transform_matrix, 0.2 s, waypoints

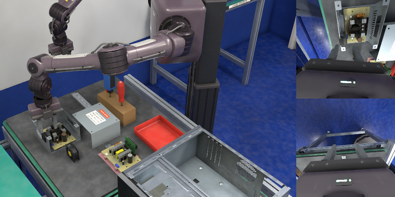R 549 -205 102, 0 0 -100, -87 -50 0, 61. L 594 283 121, 0 0 -100, -94 -35 0, 44. Base. Camera 393 1515 1183, -12 -78 -61, -99 14 2
right matrix: 0.498 -0.867 -0.001 0.549 -0.867 -0.498 0.001 -0.205 -0.002 0.000 -1.000 0.102; gripper: 0.061
left matrix: 0.347 -0.938 -0.004 0.594 -0.938 -0.347 -0.003 0.283 0.002 0.005 -1.000 0.121; gripper: 0.044
base: 0.000 0.000 0.000

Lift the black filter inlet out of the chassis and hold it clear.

right matrix: 0.498 -0.867 -0.001 0.549 -0.867 -0.498 0.003 -0.205 -0.003 0.000 -1.000 0.102
left matrix: 0.474 -0.881 0.004 0.604 -0.881 -0.474 -0.004 0.276 0.006 -0.002 -1.000 0.114
